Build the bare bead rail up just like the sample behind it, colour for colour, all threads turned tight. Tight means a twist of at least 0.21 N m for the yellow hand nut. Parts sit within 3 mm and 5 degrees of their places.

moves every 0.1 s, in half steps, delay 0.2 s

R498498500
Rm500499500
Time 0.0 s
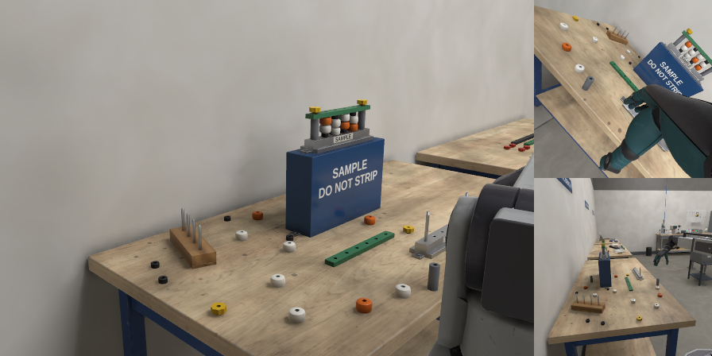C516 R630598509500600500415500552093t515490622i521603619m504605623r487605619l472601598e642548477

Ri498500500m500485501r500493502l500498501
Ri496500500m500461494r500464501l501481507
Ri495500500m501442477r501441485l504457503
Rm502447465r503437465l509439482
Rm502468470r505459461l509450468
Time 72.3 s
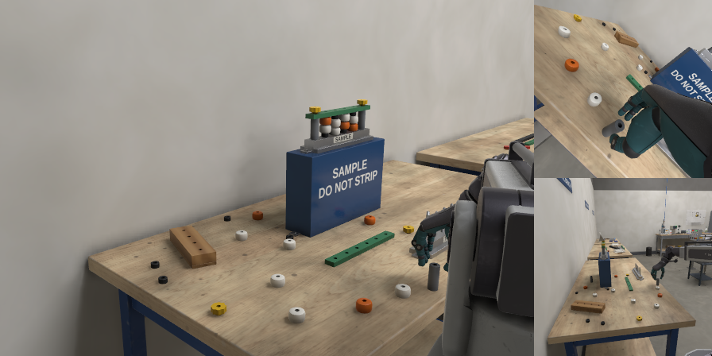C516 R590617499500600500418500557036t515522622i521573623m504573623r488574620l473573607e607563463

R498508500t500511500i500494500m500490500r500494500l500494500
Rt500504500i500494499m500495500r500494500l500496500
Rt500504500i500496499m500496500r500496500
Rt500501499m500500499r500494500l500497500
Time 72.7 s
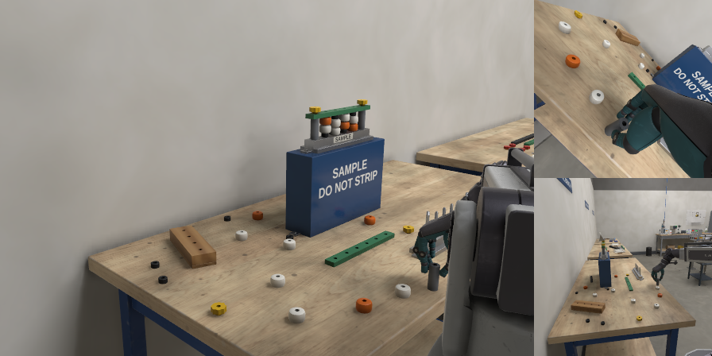C516 R590619500500600500418500557021t515529622i521565623m504565623r488566620l473566607e607566463

Rt501508497i500496499m500499499r500495500l500496500
Rt501510496m500499499
Rt501509497i499495500
Rm500498500
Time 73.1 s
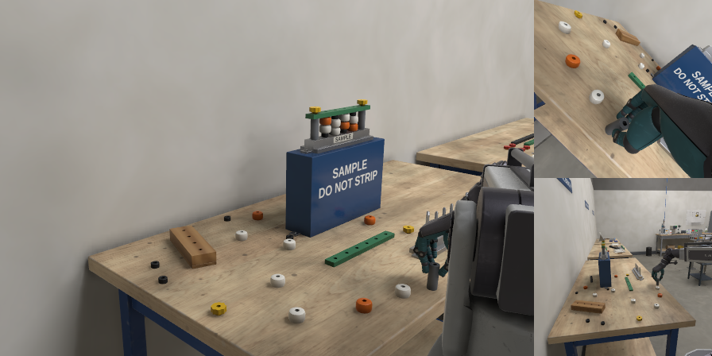C516 R590619500500600500418500557016t515532621i521563623m504563622r488559620l472561608e607566463

Ri499493499
Rm500497499r500499500
R498498500t501509498i500493499m500497499l500499500
R498486500
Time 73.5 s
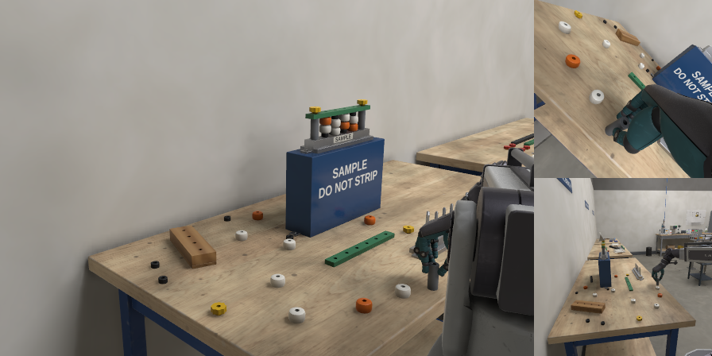C516 R590619500500600500418500557015t515533621i521563623m504563623r488558620l472560607e607566463

R498474502t501510497
R502462522
R509452547
R514444569500498500500
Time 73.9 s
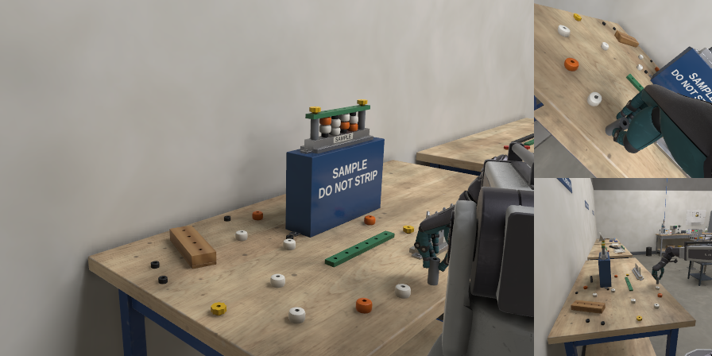C516 R590615500500600500418500557015t515532622i521562623m504562622r488558620l472559607e607563464

R517438584
R517438588
R517438586500498500500
R517438588
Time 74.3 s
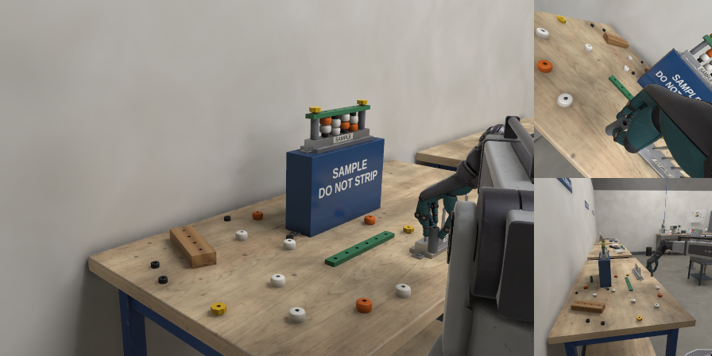C516 R594603516500600500417500556015t515533622i521562623m504562622r488558620l472559607e610554478

R517440588
R515446585502502500500
R511456575
R506478552502502500500
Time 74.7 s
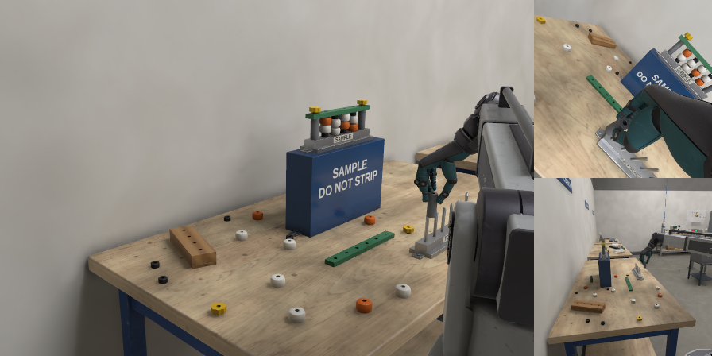C516 R598589536500600499417500555015t515533622i521562623m504562622r488558620l472559607e615542497

R503502528
R500508512502502500500
hold
Rt501509497m501497499
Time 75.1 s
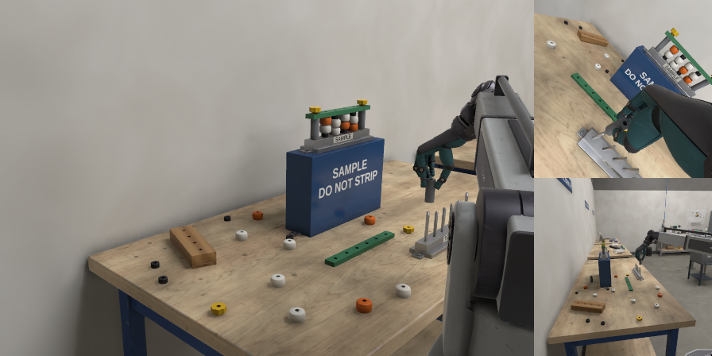C516 R600586546500600500417500556015t515533622i521562623m504562622r488558620l472559607e617538509

hold
hold
hold
R497510496498500500500
R499520496496500501500
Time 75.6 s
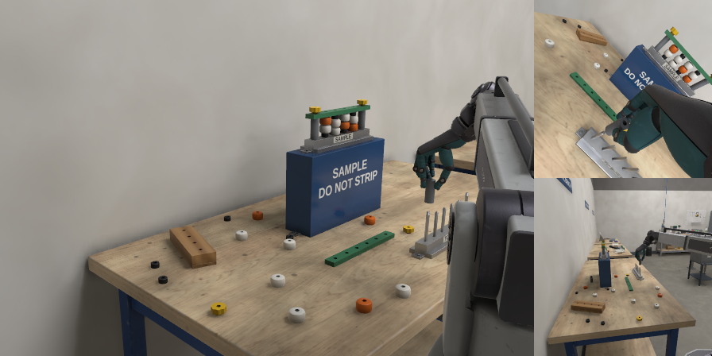C516 R600586546500600500418500557015t515532622i521562623m504562622r488558620l472559607e617538509

R500520498
R498516500
R496516503
R495516507
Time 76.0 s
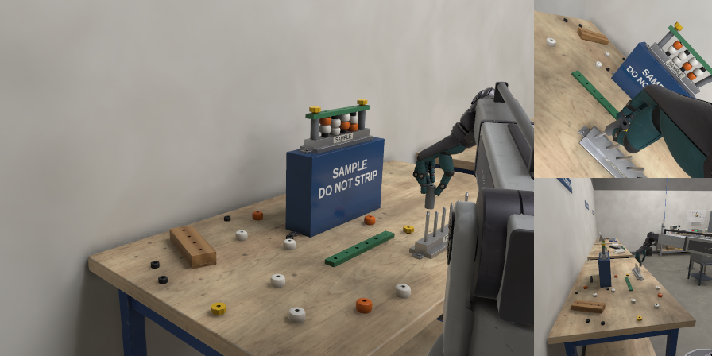C516 R600590545499600499418500557015t515532622i521562623m504562622r488558620l472559607e618541509

R495512505
R498506498
hold
R498500498
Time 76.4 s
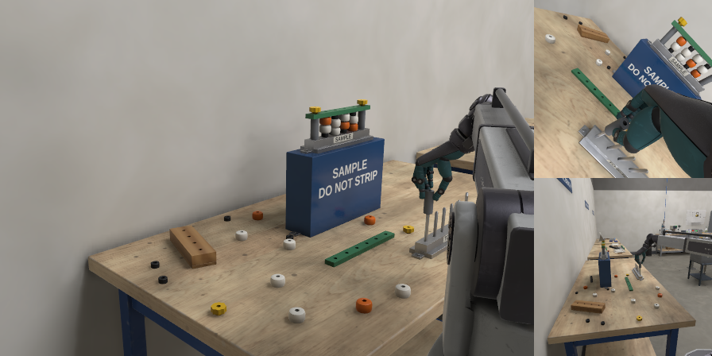C516 R600594546499600499418500557015t515532622i521562623m504562622r488558620l472559607e617544510

hold
hold
R498508498
R498520498
R498532500
